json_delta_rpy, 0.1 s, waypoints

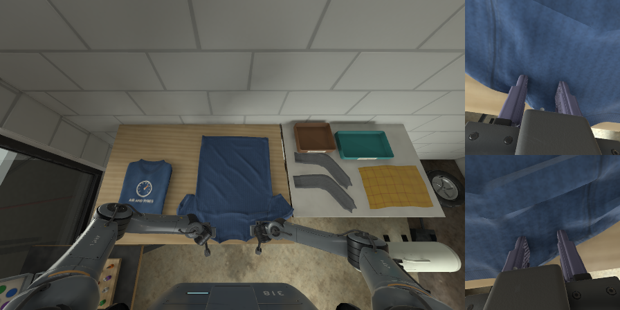R 153 -138 15, 0 0 -100, 0 -100 0, 40. L 146 134 15, 0 0 -100, 0 -100 0, 40. Base. Head 0 69. Camera 216 0 1012, 36 0 -93, 0 -100 0

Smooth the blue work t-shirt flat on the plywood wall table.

{"right": {"position": {"x": -10.6, "y": 1.2, "z": -1.0}, "rotation": {"roll": 0.2, "pitch": -0.3, "yaw": -0.6}}, "left": {"position": {"x": -12.3, "y": 2.7, "z": -0.9}, "rotation": {"roll": -0.1, "pitch": 0.2, "yaw": 0.4}}, "base": {"forward": 0.1, "left": 0.0, "turn_left": 0.0}, "head": {"pan": -0.2, "tilt": -0.4}}
